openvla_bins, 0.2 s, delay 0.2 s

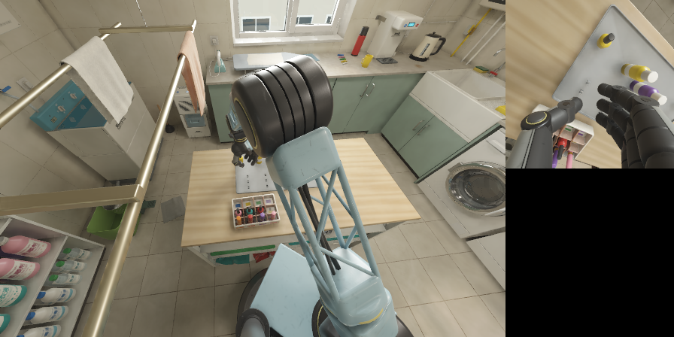R -38 -38 923, 8 56 83, 78 -55 29, 24, tips 0 -25 176, 30 22 178, 0 23 178, -30 23 178. Base. Head 31 53. Camera 874, 0 -60 -80

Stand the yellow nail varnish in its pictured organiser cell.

118 107 152 128 128 128 41 128 128 128 128 128 128 128 128 128 128 128 128 128 128 128 128 128
